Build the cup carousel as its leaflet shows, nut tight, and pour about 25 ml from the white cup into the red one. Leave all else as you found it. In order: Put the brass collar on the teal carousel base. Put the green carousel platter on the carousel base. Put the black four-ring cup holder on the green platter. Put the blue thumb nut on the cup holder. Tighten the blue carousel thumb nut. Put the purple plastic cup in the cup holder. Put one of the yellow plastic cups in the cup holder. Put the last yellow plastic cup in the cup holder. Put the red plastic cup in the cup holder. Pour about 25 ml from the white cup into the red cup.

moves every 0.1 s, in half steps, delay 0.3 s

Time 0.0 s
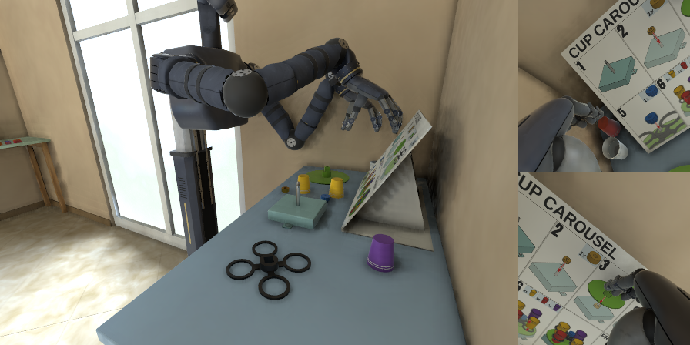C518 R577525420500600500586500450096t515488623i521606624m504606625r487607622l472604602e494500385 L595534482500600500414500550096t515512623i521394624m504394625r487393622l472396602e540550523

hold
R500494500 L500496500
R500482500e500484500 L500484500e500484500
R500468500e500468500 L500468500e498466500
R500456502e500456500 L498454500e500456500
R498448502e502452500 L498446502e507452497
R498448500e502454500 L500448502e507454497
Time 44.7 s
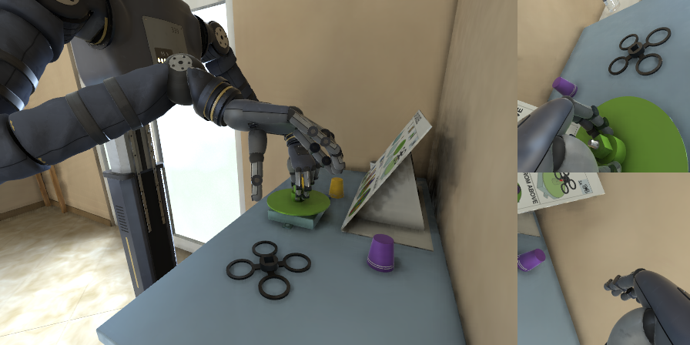C518 R510533337522592467597476499096t515488623i521606624m504606625r487607622l472604602e406518320 L526567410500600500481500598030t516476624i525431625m506431625r490457556l478458551e499524509

R470518531527514517500e504510513
R477512524520510514500
R485508516512506510500
R493502507507502505500
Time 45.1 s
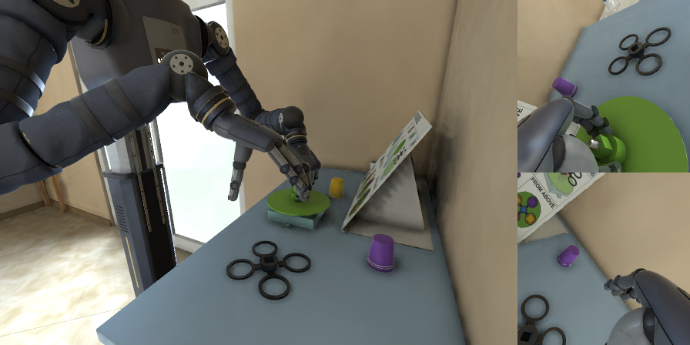C518 R500540347503600496598496479096t515488623i521606624m504606625r487607622l472604602e406521323 L526567410500600500481500598030t516476624i524431625m506431625r490457556l478458551e499525509

hold
R500500500
hold
hold
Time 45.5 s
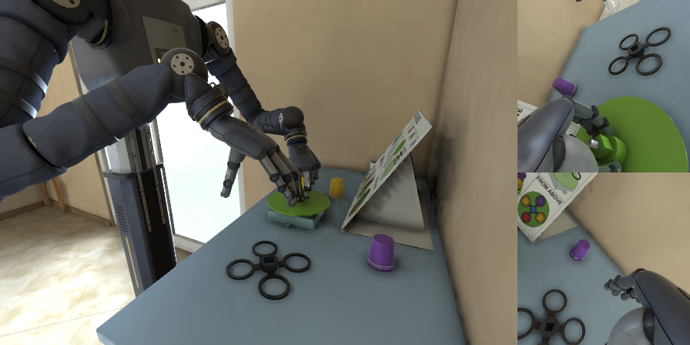C518 R499541349500600500597500478096t515488623i521606624m504606625r487607622l472604602e406522324 L526567410500600500481500598030t516476624i524431625m506431625r490457556l478458551e499525509

hold
Ri501500500r500494501l500499501
Ri502500500m501500500r500467498l502482507
Rm502500500r502438474l505451500
Ri502500500r502444453l507437474
Rr503469452l505456454
Rr501493472l503484459
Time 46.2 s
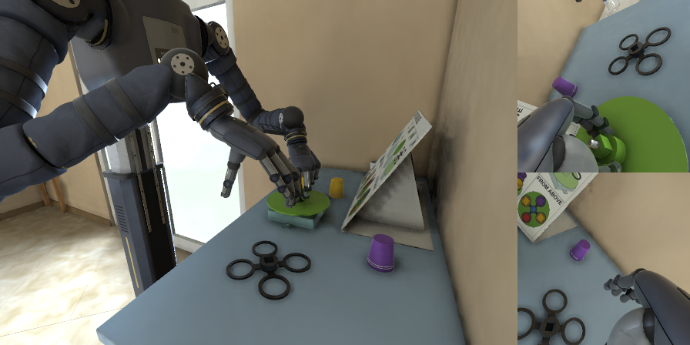C518 R499541349500600500597500478096t515488623i522605624m504606625r487585622l473594607e406522324 L526567410500600500481500598030t516476624i525431625m506431625r490457556l478458551e499525509

Rl500500480
Rl501500496
Rr500500498l501500498 L498500500t500494499i499503499m500503499
Lt500499500i500501500m500501500
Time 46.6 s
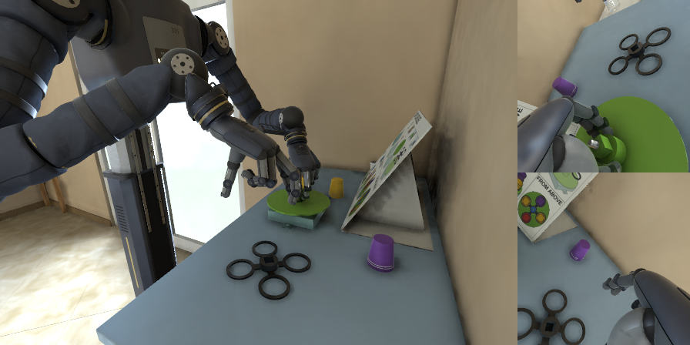C518 R499541349500600500597500478096t515488623i524605624m506606625r490540571l478539564e406522324 L526567410500600500481500598030t516476624i525431625m506431625r490457556l478458551e499525509

Rr500500498 Lt500501500i500499500m500499500
Rr500500498l500500499 Lt500502500i500497500m500497500
Lt500503500i500496500m500496500
L500500500t500506500i500493500m500493500r500501502l500501501
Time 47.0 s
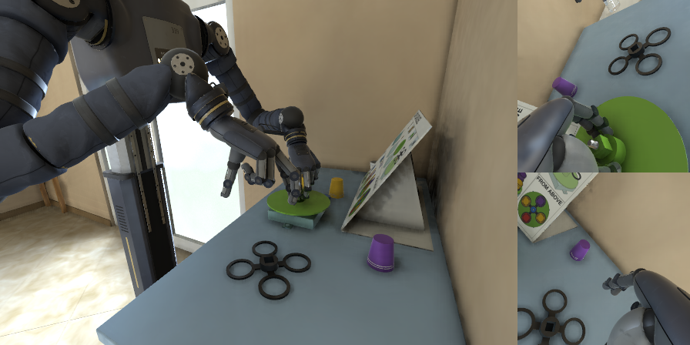C518 R499541349500600500597500478096t515488623i524605624m506606625r490539568l479539560e406522324 L526567410500600500481500598033t515478624i524429625m506430625r490457556l478458551e499525509

Rr500501499 Lr500503503l500502504
Lr500502506l500501503
Li499499500r500501505l501501505
hold
R502506502500498500500t500507501i500490501m500492500 L500490500r500500502l500500503
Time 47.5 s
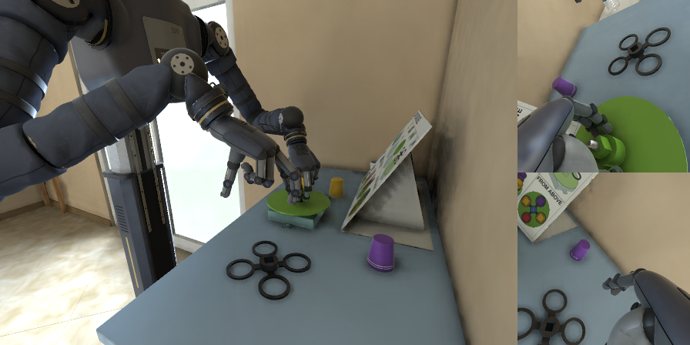C518 R499541349500600500597500478096t515488623i524605624m506606625r490540567l479539560e406522324 L526567410500600500481500598045t515483624i525423625m506423625r490459559l478460553e499525509

R505518509500490500500t500512501i500485501m500488500 L500468500r500500502l500500502
R509536518500482500500t500512501i500486500m500488500 L500440500r500500502l500500502
R514552523498474500500t500513500i500489500m500488500 L500416500r500500502
R516568525498470498500t500512500i500495500m500488500 L508408510500496500500t500507500i500493500m500493500r500500502
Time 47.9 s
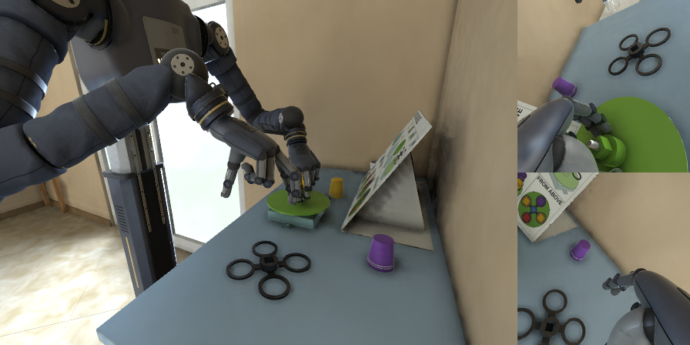C518 R499542349500600500598500479094t515492624i524599625m506602625r490540567l479539560e406522324 L526565410500600500481500598046t515484624i524423625m506423625r490459563l478460557e500524509

R513584521500476498500t500506500i500494500m500489500 L526420527502486500500l501501501
R508584514500486500500t500505500i500495500m500495500 L543442546502476500500e510478526
R503570505500494500500i500499500m500499500 L553468558500470502500
R500546500t500511499i500496500m500496499r500500498l500501498 L558486565500466502500
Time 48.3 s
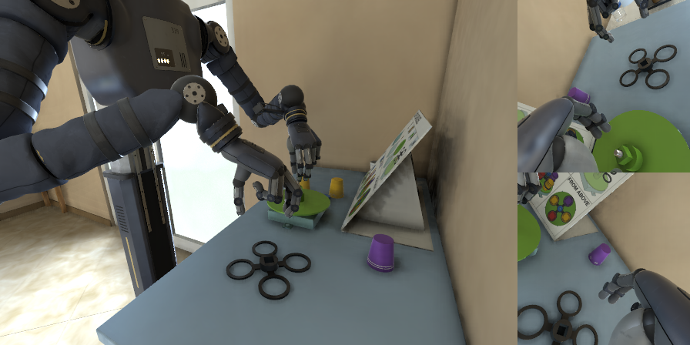C518 R502557354500600499600500500062t515508624i524585625m506585625r490540567l479539560e404523326 L528546413501600501476500597056t515488624i524417626m506418625r490460566l479461559e506520510

R498520502t500501500i500499500m500499500r500500499l500501500 L562492566500464500500
Rt500508500i500494500m500495500r500500498l500500499 L562492564500464498500
Rt500497500i500501500m501501500r500500501l500499501 L560492563500464500500
Rt500498500i500501500 L560492565500464500500
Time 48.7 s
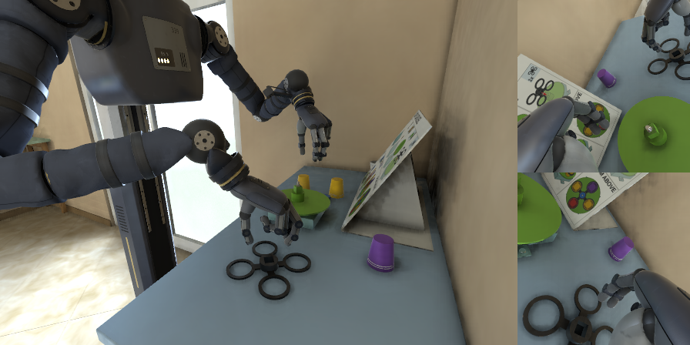C518 R503568355500600499600500503051t515515624i524581625m506581625r490540565l479540559e403525328 L541541426500600500453500588060t515490624i524416625m506416625r490460566l479461560e504515520

L562492566500464500500
L556492561502468498500
L543494546502476498500
L527496529500484500500
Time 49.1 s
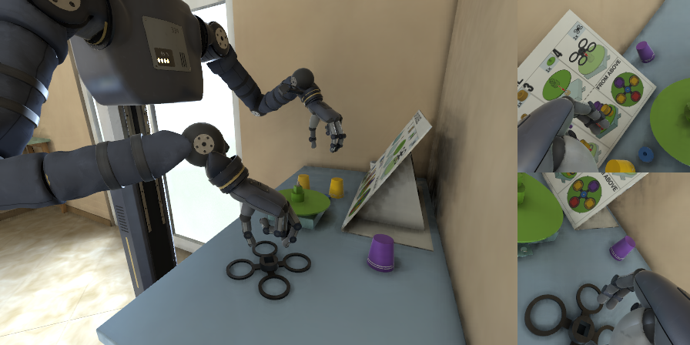C518 R503568355500600500600500503053t515513624i524581625m507581625r490540566l478539559e403525328 L552539439500600500433500574060t515490624i524416625m506416625r490460566l479461560e501510527

L512498512500492500500
hold
L498500500
hold
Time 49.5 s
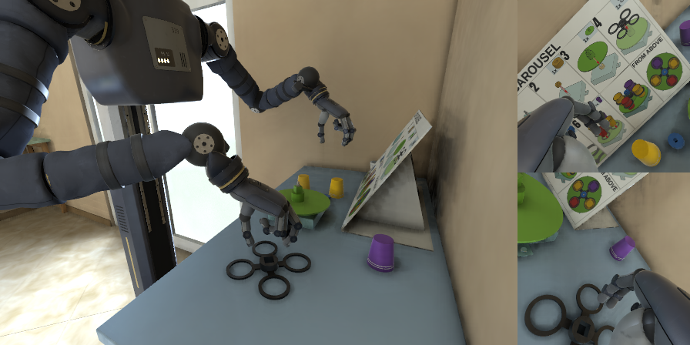C518 R503568355500600499600500503054t515513624i524581625m507582625r490540566l478539560e403525328 L561538448500600500422500562060t515490624i524416625m506416625r490460566l479461560e501508530

R500508500 L500500500
R500524498
R500536500
R500538500
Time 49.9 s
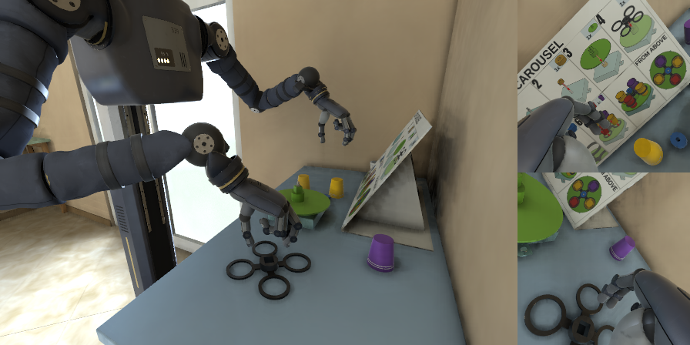C518 R503568355500600499600500503054t515513624i524581625m507582625r490540566l478539560e403525328 L561538448500600500422500562060t515490624i524416625m506416625r490460566l479461560e501508530

R500536500
R498530500
R498520500
R500510500
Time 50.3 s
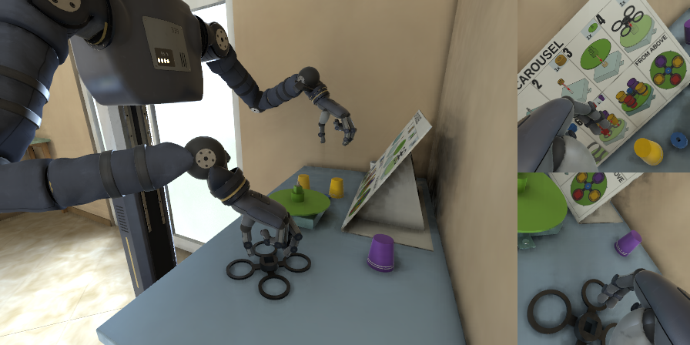C518 R503575355500600499600500503054t515513624i524581625m507582625r490540566l478539560e402526330 L561538448500600500422500562060t515490624i524416625m506416625r490460566l479461560e501508530

hold
hold
Rt500508500i500492500m500493500
Rt500512500i500488500m500488500
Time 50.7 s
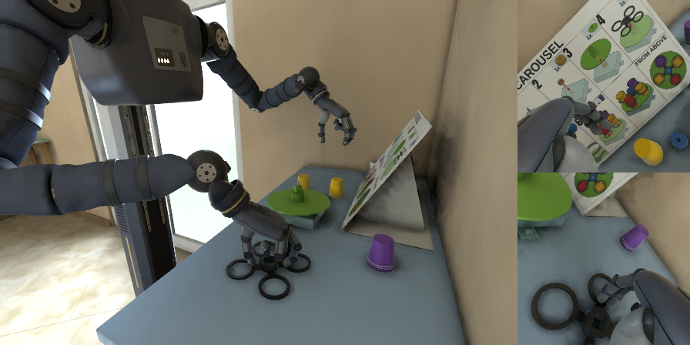C518 R503579355500600499600500503054t515513624i524581625m507582625r490540566l478539560e402527331 L561538448500600500422500562060t515490624i524416625m506416625r490460566l479461560e501508530

Rt500507500i500492500m500492500
Rt500507499r500500499l501501499
Rt501517496i499493498m499494498r500500497l501501498
Rt502527492i498487497m499489496l501500497
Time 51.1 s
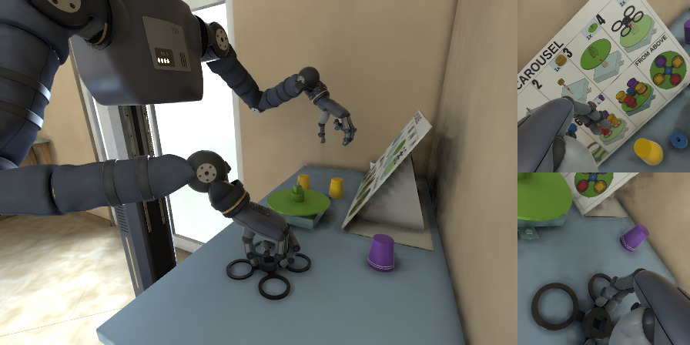C518 R503579355500600499600500503036t515521624i524572626m507572625r490540566l478539560e402527331 L561538448500600500422500562060t515490624i524416625m506416625r490460566l479461560e501508530

R500488500t502523494r500500497l501500497
R500468500i499487497m500489497r500500497
R500442500t502519495i499488497m500490497r500500497l501500498
R500416500t502517496i499489498m500492498r500500497l500500498
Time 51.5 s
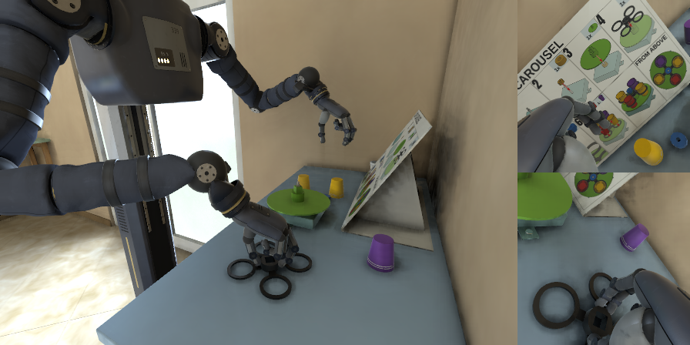C518 R503577355500600499600500503031t515525624i523571625m506571624r490540563l479539556e402527331 L561538448500600500422500562060t515490624i524416625m506416625r490460566l479461560e501508530

R500402502t502514496i499492498m500493498r500500497l500500498
R503400507t502512497m500494498l500500498
R510414524502498500500t501511498i499493499m500495499r500501497l500501498
R525444555502496500500t501511498
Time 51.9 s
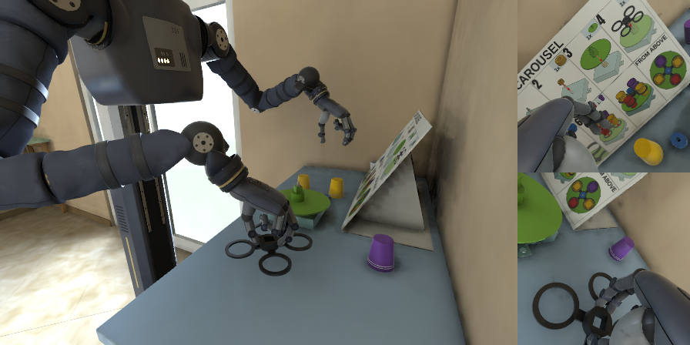C518 R503562355500600499600500503031t515525624i524571625m506571625r490540560l479539554e403524327 L561538448500600500422500562060t515490624i524416625m506416625r490460566l479461560e501508530

R536472582500494500500m500496499l500501499
R541488592500492500500t501510498i499494499r500501499l500501499
R540496594500494500500
R541498592500494500500t501509498i499495499m500497499r500501499l500501499e572516551
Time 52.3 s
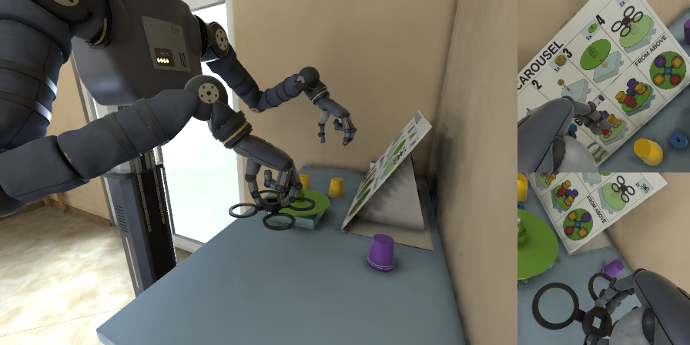C518 R507548366501600500600499505032t515524624i524571626m506571625r490541557l478540552e415526330 L561538448500600500422500562060t515490624i524416625m506416625r490460566l479461560e501508530

R541498592500494500500t501508498r499501499
R541498592500494500500
R540498594500494500500r500502499
R538498594500494500500t501509498
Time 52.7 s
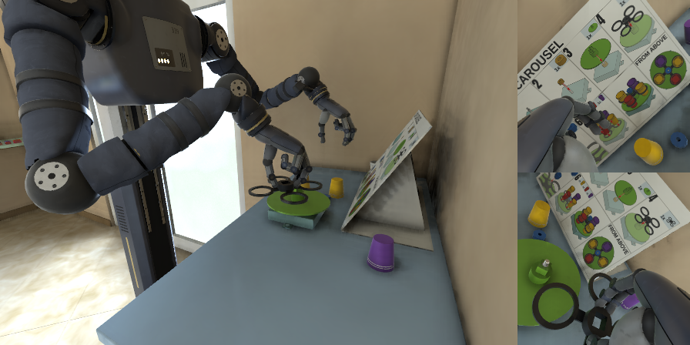C518 R517548389500600500599500511032t515524624i524571626m506571625r490542556l478542551e431530342 L561538448500600500422500562060t515490624i524416625m506416625r490460566l479461560e501508530

R532504581500494498500t501511498i499494499m500496499r500501500
R521518552500496498500
R510524524t501512498i499493498m500495499
R503514507t501511498
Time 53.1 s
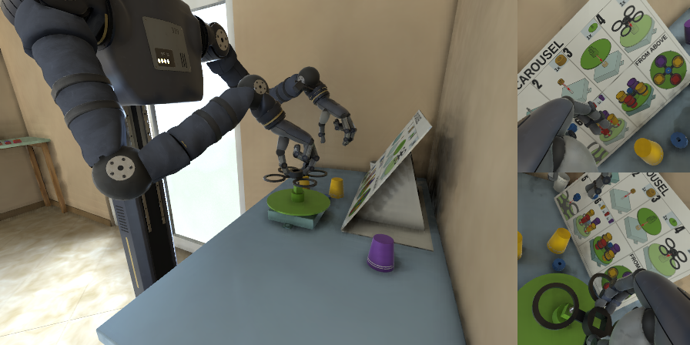C518 R525549408500600500599500515032t515524624i524571626m506571625r490543556l478542551e443530355 L561538448500600500422500562060t515490624i524416625m506416625r490460566l479461560e501508530

hold
hold
hold
R498512500498498502500
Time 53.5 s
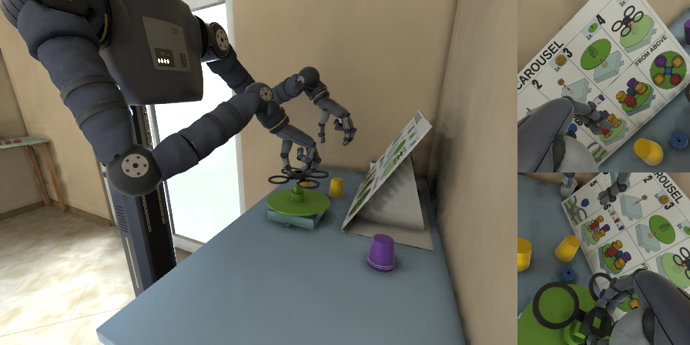C518 R526551410500600500599500515032t515524624i524571625m506570625r490543556l478542551e444531358 L561538448500600500422500562060t515490624i524416625m506416625r490460566l479461560e501508530

R496524499496498501500
R496526499
R498522500t501510498i499494499m500496499
R500516498
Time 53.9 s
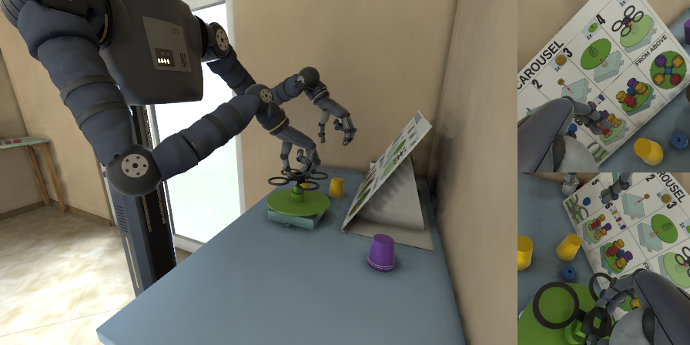C518 R526554410500600498599501516032t515524624i524571625m506570625r490543556l478542551e443531358 L561538448500600500422500562060t515490624i524416625m506416625r490460566l479461560e501508530

R500508500
R500502500500498500500
R500500500
R500500500500502500500t500510498
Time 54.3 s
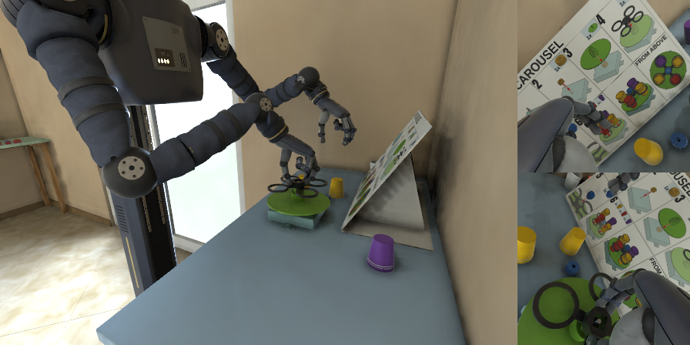C518 R526558410500600498599500516032t515524624i523571625m506571625r490543556l478542551e441532358 L561538448500600500422500562060t515490624i524416625m506416625r490460566l479461560e501508530

R498500502500504500500
R498500500500500500500
R498500498500496500500
R500500498500500500500
